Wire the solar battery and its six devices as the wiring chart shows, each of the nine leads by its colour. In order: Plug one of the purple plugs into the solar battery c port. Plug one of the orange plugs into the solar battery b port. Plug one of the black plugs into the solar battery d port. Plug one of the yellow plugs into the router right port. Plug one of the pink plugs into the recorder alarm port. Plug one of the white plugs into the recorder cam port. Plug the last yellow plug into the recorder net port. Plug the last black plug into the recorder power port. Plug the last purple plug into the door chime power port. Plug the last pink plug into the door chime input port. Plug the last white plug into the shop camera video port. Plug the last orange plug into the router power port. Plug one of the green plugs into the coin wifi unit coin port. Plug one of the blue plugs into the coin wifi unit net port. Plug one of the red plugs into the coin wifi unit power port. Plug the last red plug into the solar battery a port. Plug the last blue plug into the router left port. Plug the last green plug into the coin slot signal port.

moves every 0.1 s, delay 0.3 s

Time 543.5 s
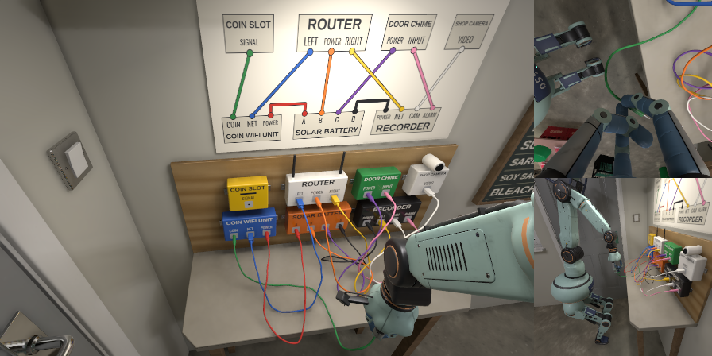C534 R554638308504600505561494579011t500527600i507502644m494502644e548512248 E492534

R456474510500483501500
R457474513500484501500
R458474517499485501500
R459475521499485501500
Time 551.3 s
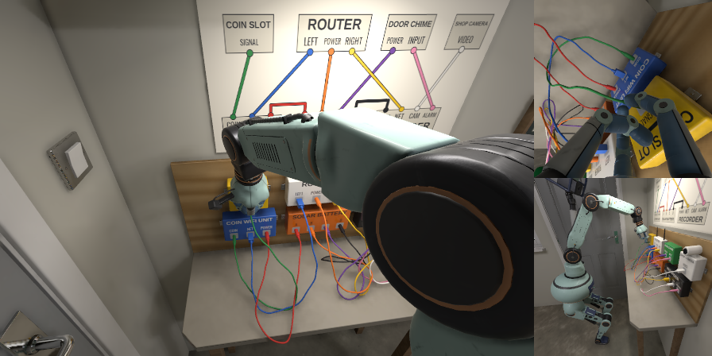C534 R486605366497596529487470595019t500528601i512506644m489506644e530525275 E492534

Rt500501501i500501502m499500502
hold
Rt500501502
Rt500500502
hold
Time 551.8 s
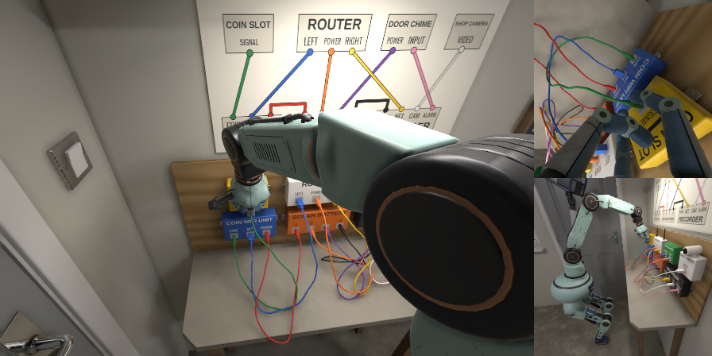C534 R486605366497595529487470595029t500528602i517510646m483509646e530525274 E492534

hold
R500492496
R502483490
R505480479498500500500
R509481468496500500500
R512484459495500500500
R514488453494500500500
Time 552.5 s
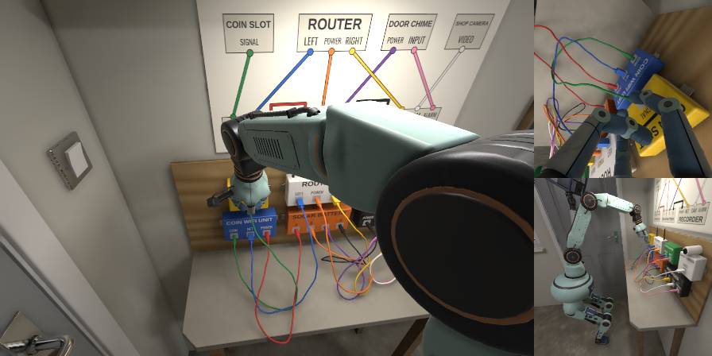C534 R486600362497596529487471595028t500528602i517510646m483509646e532523272 E492534

R514490451493500499500
R514490450493500499500
R514490451493500499500
R515490450493500499500
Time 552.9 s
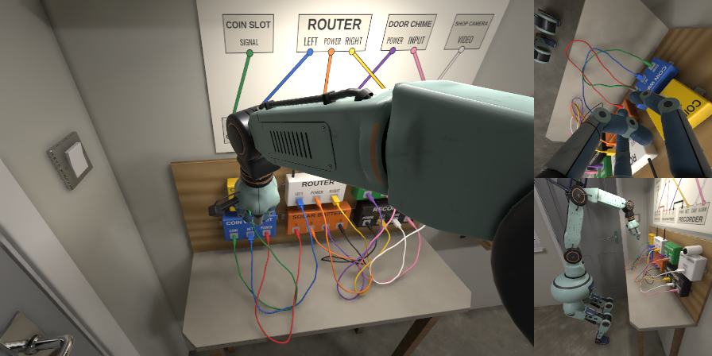C534 R492594344496597522487477596028t500528602i517510646m483509646e538516260 E492534

R514490453493501499500
R513491456493501499500
R510493465494500499500
R507495476496500499500
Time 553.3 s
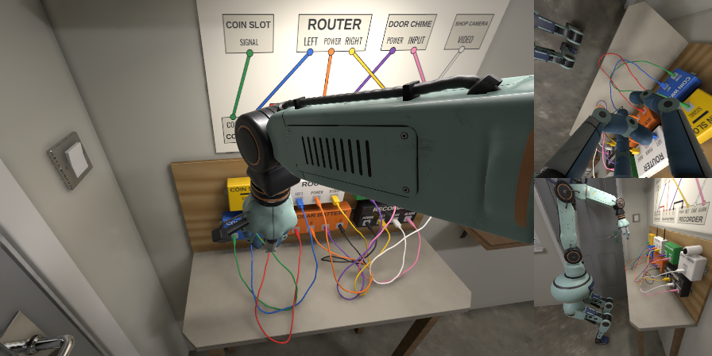C534 R498590322498599514487486598028t500528602i517510646m483509646e547511246 E492534

R503498488
hold
R500500500
hold
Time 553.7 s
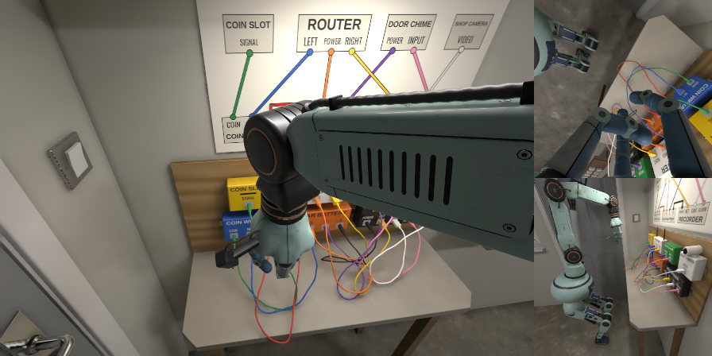C534 R502587309499600508487492599028t500528602i517510646m483509646e554509236 E492534

Rt500497510i509505500m491506500
Rt500486525i511506501m489507501
Rt500484525i516509504m484510504
Rt500485517i516509503m484510503
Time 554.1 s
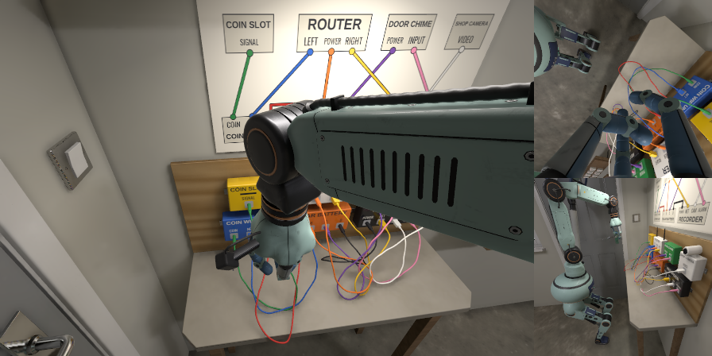C534 R502587308499600507487493599029t500528603i517510646m483509646e554509236 E492534

Rt500483514i517510502m483510502
Rt500477515i517510500m483510500
Rt500475515i517510499m483510499
Rt500471513i516509498m484509498
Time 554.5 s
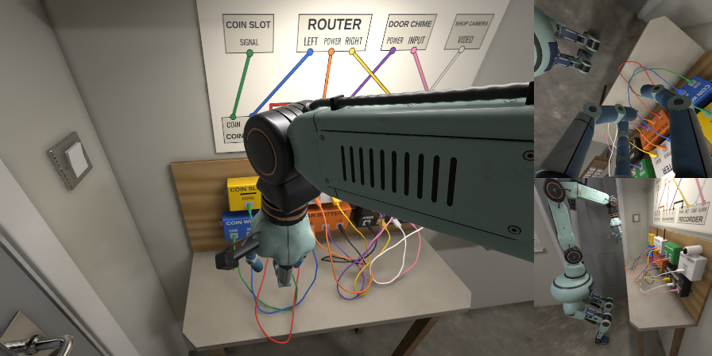C534 R502587308499600507487493599045t500511630i535520650m465521650e554509236 E492534

Rt500470510i512507499m488507499
Rt500469506i509505499m491505499
Rt500475501i507504499m493504499
Rt500474498i506504499m493504499
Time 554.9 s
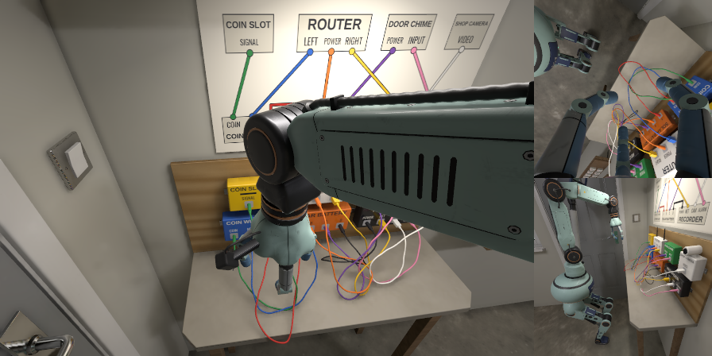C534 R502587308499600507487493599084t500478650i555532649m444532649e554509236 E492534

Rt500475496i506503499m494503499
R502500500t500476495i505503499m494503499
R510500500t500483496i505503499m495503499
R520499501t500488497i505503499
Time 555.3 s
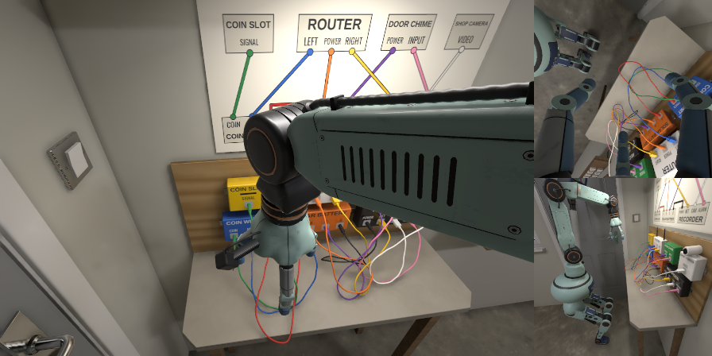C534 R502587308499600507487493599122t500442653i564537648m435538648e554509236 E492534

R532499502t500492497
R542499502t500497499
R548499502
R550499502
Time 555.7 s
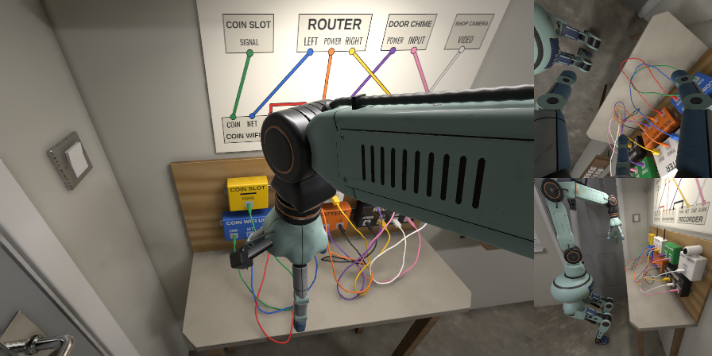C534 R508587309499600507487493599142t500419648i571541647m429541647e555509233 E492534

R552499503
R552499503
R552499503
R553499503
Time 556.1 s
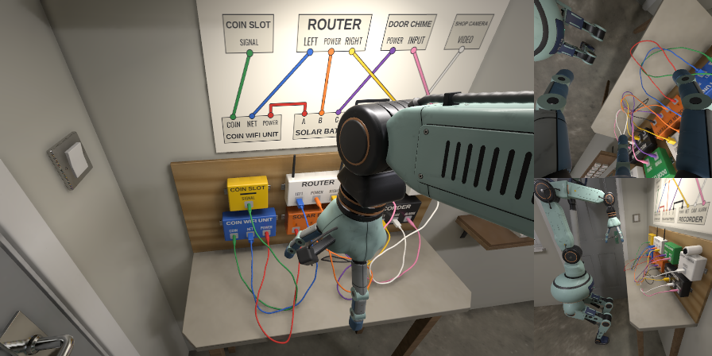C534 R529586310498600507487493599142t500418647i572541646m429541647e554509224 E492534

R552499502
R553499503
R552499503
R554499503
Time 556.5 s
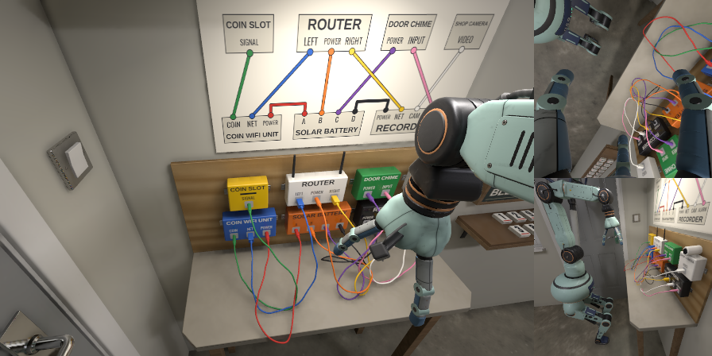C534 R552586311498600507487493599142t500418647i572541646m429541647e547509221 E492534

R553499503
R553500503
R552500503
R554500503
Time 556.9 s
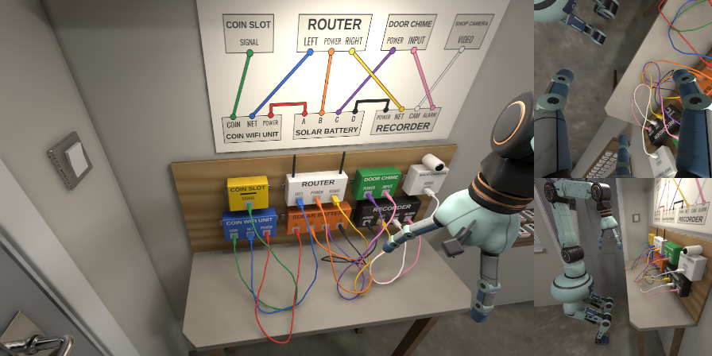C534 R575585312498600507487493599142t500418647i572541646m429541647e541509228 E492534

R553499503
R552499502
R553500502
R553500503
